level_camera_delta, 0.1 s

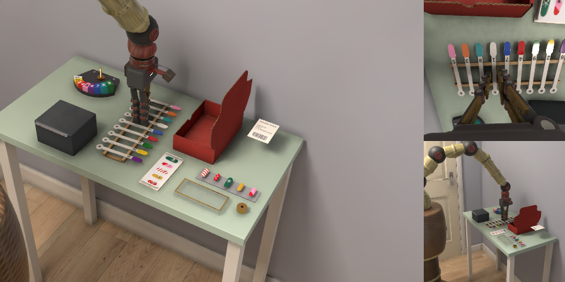R -117 1013 1251, 0 100 1, -37 1 -93, 15. Camera 1043, 5 66 75, 100 -8 0

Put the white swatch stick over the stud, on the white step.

R500500500500500500485
